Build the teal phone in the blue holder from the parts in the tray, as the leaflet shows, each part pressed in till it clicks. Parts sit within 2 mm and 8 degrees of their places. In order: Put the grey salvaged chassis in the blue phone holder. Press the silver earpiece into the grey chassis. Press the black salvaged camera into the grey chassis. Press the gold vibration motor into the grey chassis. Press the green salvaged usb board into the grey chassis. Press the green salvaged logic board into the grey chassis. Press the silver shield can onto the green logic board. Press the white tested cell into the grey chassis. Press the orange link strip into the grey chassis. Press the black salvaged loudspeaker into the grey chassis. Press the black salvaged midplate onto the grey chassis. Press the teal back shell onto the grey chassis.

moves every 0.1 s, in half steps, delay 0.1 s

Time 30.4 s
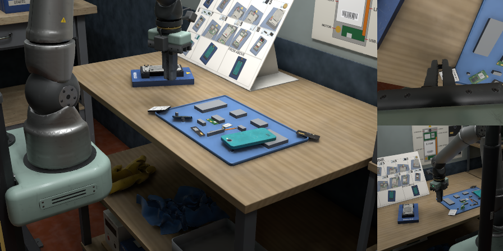C525 R487620578501600500576499434008e435510524

R505498550500576500500
R506500549500576500500
R506500547500576500500
R503500546501576497500
R505500545501578497500
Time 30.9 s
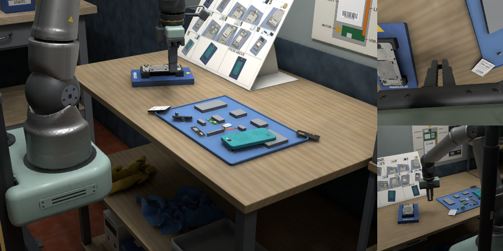C525 R488619592500600498512499401008e440512533

R506500547500576500500
R506502547500576500500e502514542
R505502550501576497500
R503500552501576497500
R506500554499576498500
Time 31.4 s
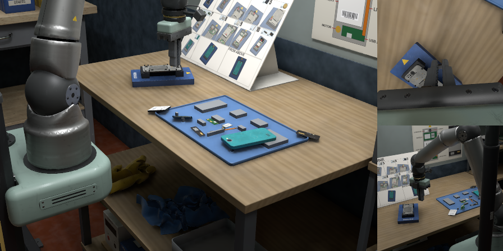C525 R489619605500600498442499419008e441516544

R506502558499576498500
R506508560501572497500
R506516554501564497500
R504526533502546499500
R502530510502526499500
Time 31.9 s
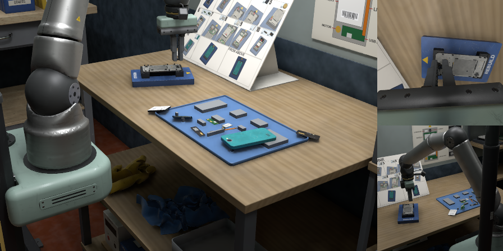C525 R491621621501600498403500475008e442522557

R500520500
hold
R500500500500500500500
hold
hold
R502502499
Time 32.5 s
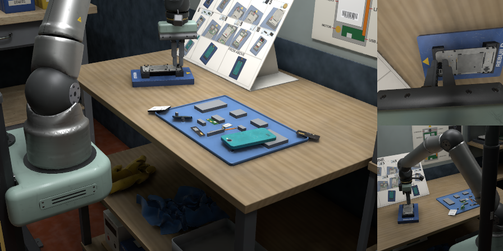C525 R491625622501600498401500487008e442524560

R502504499501500502500
R500504500
R500504500
R500504500
R500504500500500500507
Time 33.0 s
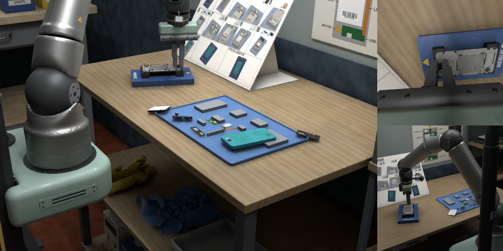C525 R491626622500600498401500487008e442524560

hold
hold
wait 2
R500494500
R500488500
R500490504
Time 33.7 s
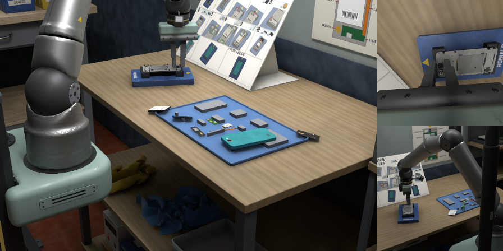C525 R491625622500600498401500487015e442524560

R499496509
R498500507
hold
hold
R500500500500500500496
hold
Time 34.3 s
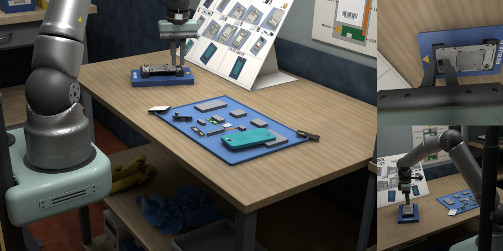C525 R491625623500600498401500487015e442524560

R500500500500500500497
hold
R500500500500500500497
hold
R500502500
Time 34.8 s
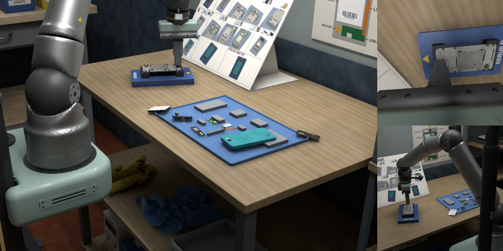C525 R491625623500600498401500487000e442524560

R500506500
R500510500
R500508500
R500506500
R500506500
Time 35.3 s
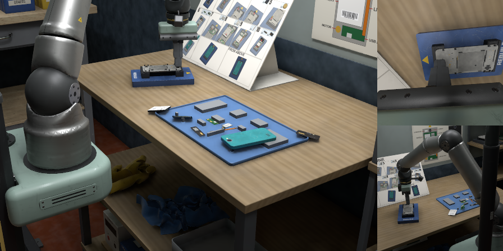C525 R491626623500600498401500487000e443524561

hold
hold
R500486500
R502468493500498500516
R509466464500496500500
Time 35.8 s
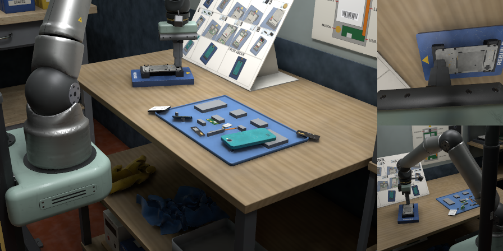C525 R491625623500600498401500487000e442524561

R521476434500496500500
R528486414500494500500
R530492402500490500500
R531498398500488500500
R531498398500488500500
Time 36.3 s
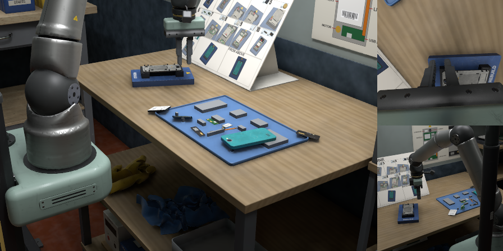C525 R497619605500600499402500481016e442517548

R532500395500488500500
R532500395500486500500
R531500398500486500500
R531500398500486500500
R531500398498486501500
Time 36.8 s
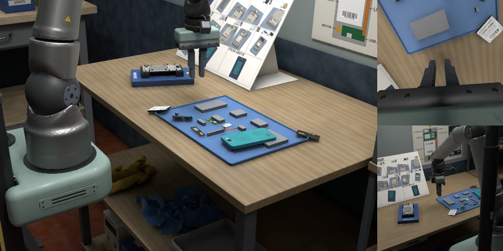C525 R505619576500600500405500468016e441513533

R531500398498486501500
R531502398500488500500
R531506398500488500500
R530514402500490500500
R527524410500492500500
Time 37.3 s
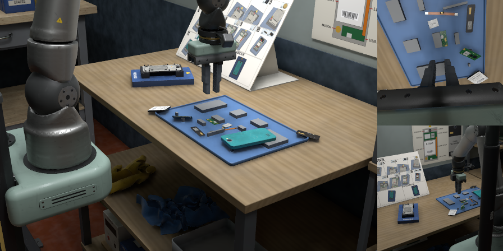C525 R514620547500600500410500456016e442511524

R521534429498492501500
R515540451
R508540476499498498500
R503534492
R500520500500498500500
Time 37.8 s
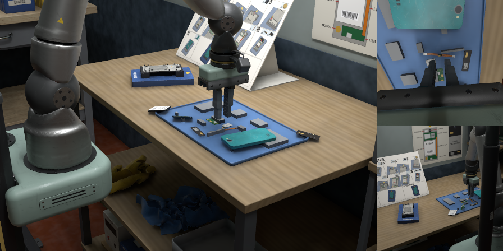C525 R519629530500600500413500451016e449513525

hold
hold
hold
R500510500
R500518500500498500500
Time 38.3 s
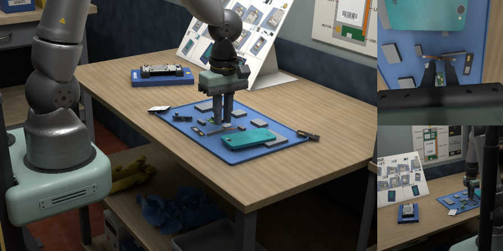C525 R519631530500600500413500450016e450513526

R500516500
R500510500499498498500
R500506500
R500504500
R500502500
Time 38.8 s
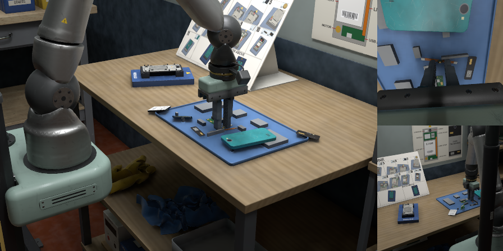C525 R519635530501600500414500449016e452514528

hold
R500500500500500500496
hold
R500500500500500500497
hold
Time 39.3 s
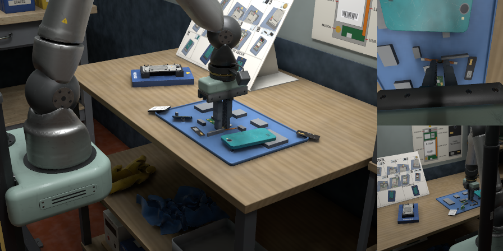C525 R519635530501600500414500449012e453514528

R500500500500500500497
hold
hold
hold
R500478500498496501500
R500458500497488499500
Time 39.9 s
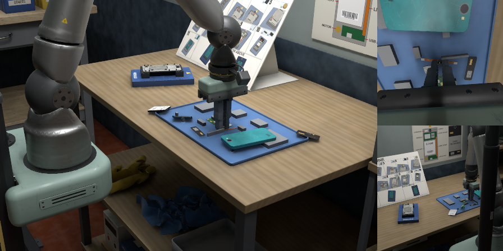C525 R519635530501600499414500449008e453514528

R501456504492462497500
R505464507485436495500
R509472512481426495500
R510478515478424498500
R511486517477424501500
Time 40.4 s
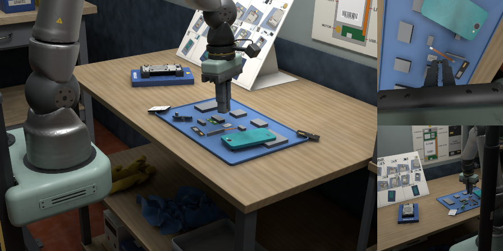C525 R520624532507599489449494414008e445512524

R512490519477424503500
R514494518474424506500
R513498521472426507500
R513500521471426509500
R512500519470428512500
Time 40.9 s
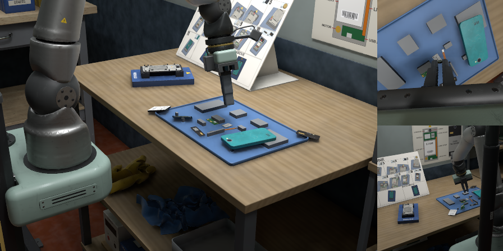C525 R524622537517595474520471407008e445512527

R514500518469430514500
R512498519467430515500
R512498519466430518500
R511498517465432520500
R514498518464434523500
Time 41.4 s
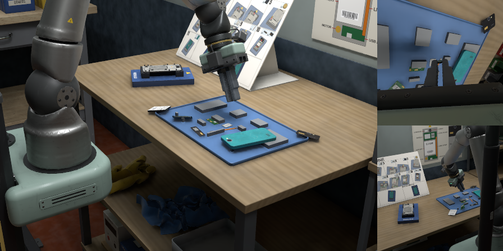C525 R527622542526588459577456454008e448514533

R514500520462436524500
R515504522461436526500
R513508523460438529500
R512516519458440530500
R510526513461444531500
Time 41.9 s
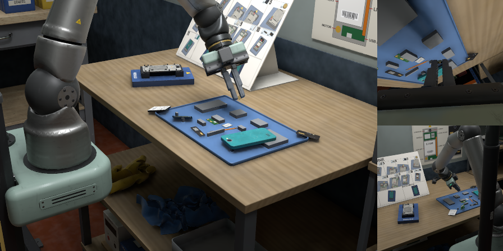C525 R531623548534577446594475523008e454518541

R506532509467456526500e518520536
R503534501477470518500e515518533
R500522500488484509500
hold
hold
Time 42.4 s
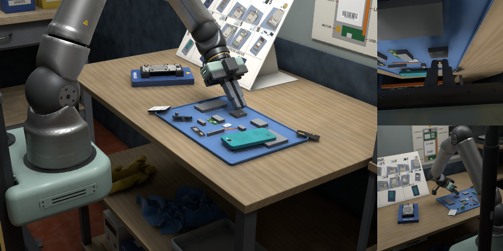C525 R532630549538571440584500554008e458523549

hold
R500504500
R500506500
R500504500
R500502500
R500504500
